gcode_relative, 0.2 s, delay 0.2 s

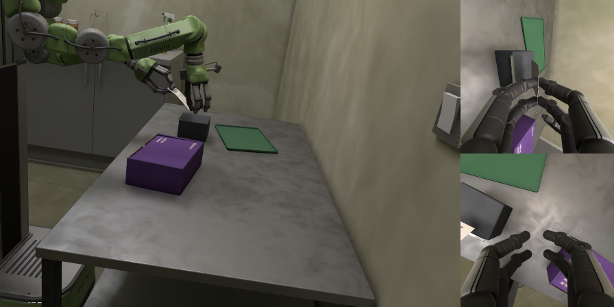R 598 -5 160, 18 9 -98, 49 -87 1, 20, tips 18 -19 146, 18 18 147, -18 18 146, -18 -18 146. L 469 167 174, 88 -1 -47, 47 0 88, 0, tips 18 6 146, 18 -4 145, -18 -5 145, -18 6 146. Base. Camera 714 -1364 496, 1 94 -34, 99 4 15

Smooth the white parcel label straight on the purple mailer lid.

T1 G91 G1 X0.2 Y-0.9 Z-0.1 A0.0 B0.0 C0.0 S20.6
T2 G91 G1 X0.2 Y-0.5 Z0.1
M100 (base) -3.5 -34.2 -0.7
